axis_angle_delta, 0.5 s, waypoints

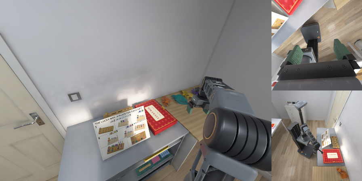R 443 -214 401, 0 0 -100, 0 -100 0, 94. Base. Camera 29 167 808, 85 1 -53, 1 -100 0

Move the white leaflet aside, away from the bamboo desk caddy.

position: 0.0 0.0 0.0
base: 4.4 0.5 14.0
